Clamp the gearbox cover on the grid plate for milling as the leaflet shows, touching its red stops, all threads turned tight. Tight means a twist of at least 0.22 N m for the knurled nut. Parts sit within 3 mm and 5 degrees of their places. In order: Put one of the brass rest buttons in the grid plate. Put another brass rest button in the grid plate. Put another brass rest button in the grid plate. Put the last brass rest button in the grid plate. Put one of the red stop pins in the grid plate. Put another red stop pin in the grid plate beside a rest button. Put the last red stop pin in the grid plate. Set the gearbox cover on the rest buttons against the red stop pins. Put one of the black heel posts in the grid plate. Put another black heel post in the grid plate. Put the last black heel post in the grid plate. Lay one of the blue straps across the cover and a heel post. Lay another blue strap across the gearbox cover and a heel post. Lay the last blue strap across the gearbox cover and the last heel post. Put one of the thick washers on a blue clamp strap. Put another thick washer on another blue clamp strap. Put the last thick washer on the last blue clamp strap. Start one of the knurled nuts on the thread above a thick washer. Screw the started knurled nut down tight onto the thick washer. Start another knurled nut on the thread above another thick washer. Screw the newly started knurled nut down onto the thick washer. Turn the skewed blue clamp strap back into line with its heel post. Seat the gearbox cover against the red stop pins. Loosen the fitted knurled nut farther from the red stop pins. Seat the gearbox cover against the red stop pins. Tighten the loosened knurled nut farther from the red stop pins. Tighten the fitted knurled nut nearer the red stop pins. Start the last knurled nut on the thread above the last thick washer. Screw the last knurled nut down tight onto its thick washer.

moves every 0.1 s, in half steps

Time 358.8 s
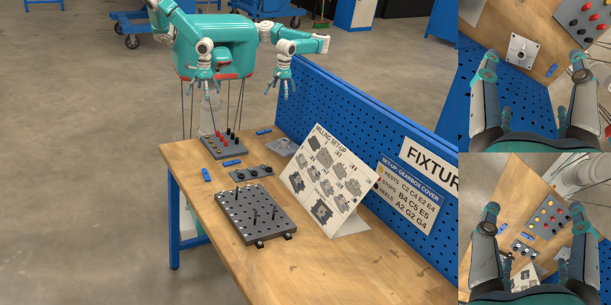C532 R475695691499600500595500530126t500427623i572500623m500572623r428500623e421596708 L566694705500600500404500471126t500573623i573500623m500427623r427500623e615649757

R498498502 L498498502
B498500500
B492500499
L499496504 B483500498
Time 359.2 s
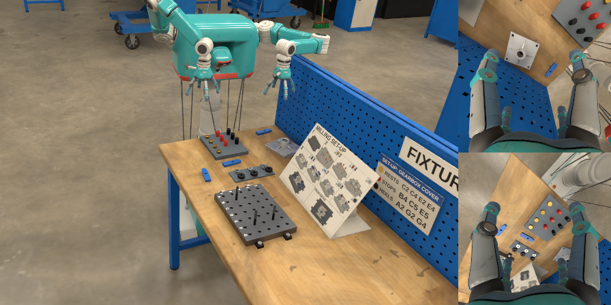C532 R474695692499600501596500530126t500427623i572500623m500572623r428500623e421596709 L565695707500600501404500471126t500573623i573500623m500427623r427500623e614649759

B475500497
B468500496
B460500494
R500496502 B453500493
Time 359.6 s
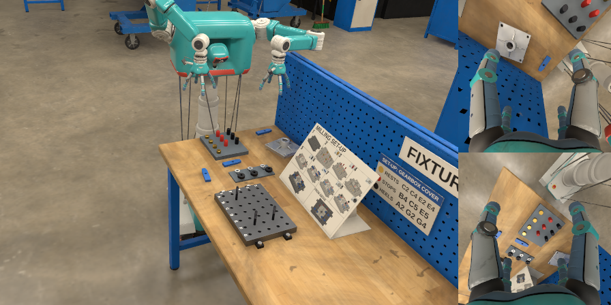C532 R469695707499600501596500529126t500427623i572500623m500572623r428500623e416595723 L560694721500600500404500472126t500573623i573500623m500427623r427500623e610649771

B446500493
B441500493
B436500492
B433500491
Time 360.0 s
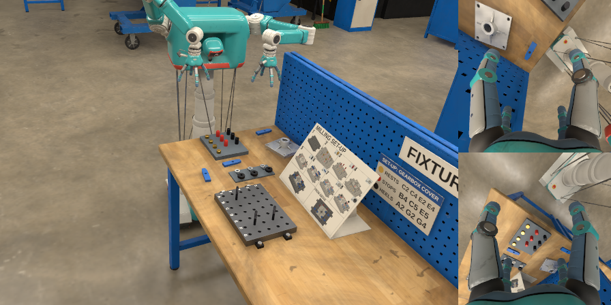C532 R461695733499600501596500527126t500427623i572500623m500572623r428500623e408595748 L552694745500600500404500473126t500573623i573500623m500427623r427500623e603649793

B431500490
B429500490
B428500489
B430500489
